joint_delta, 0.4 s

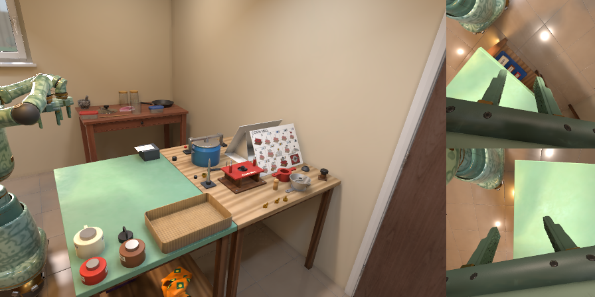R joints 115 39 -77 121 -114 129 -72, 377 -139 320, 0 0 -100, 93 36 0, 72. L joints 118 35 -92 110 145 -114 61, 440 125 282, 0 0 -100, 78 62 0, 45. Torso joints 282. Base. Camera 526 -1686 782, 47 79 -39, 87 -49 6

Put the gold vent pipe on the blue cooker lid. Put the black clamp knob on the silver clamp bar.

R500499500500500500501500 L500501500501500500500500 B481460531
